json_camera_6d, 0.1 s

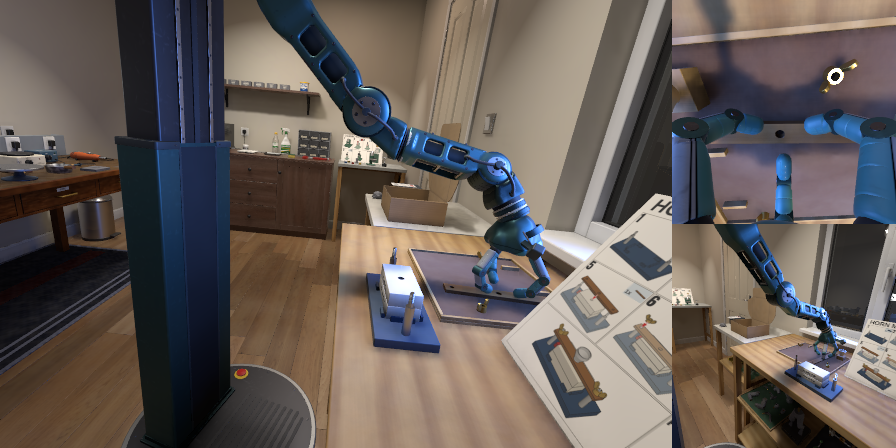R 333 136 651, -10 95 29, -79 -25 56, 50, tips 0 -33 138, 29 17 138, -29 17 138. Base. Camera 309, 9 -95 -29
{"arm": {"position": [0.333, 0.136, 0.651], "rotation": [-0.600, 0.174, -0.781, -0.794, -0.246, 0.556], "gripper": 0.050, "thumb": [0.000, -0.033, 0.138], "index": [0.029, 0.017, 0.138], "middle": [-0.029, 0.017, 0.138]}, "base": [0.000, 0.000, 0.000]}

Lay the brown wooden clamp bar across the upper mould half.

{"arm": {"position": [0.336, 0.153, 0.656], "rotation": [-0.603, 0.174, -0.779, -0.792, -0.245, 0.559], "gripper": 0.050, "thumb": [0.000, -0.034, 0.139], "index": [0.029, 0.017, 0.138], "middle": [-0.029, 0.016, 0.138]}, "base": [0.000, 0.000, 0.000]}
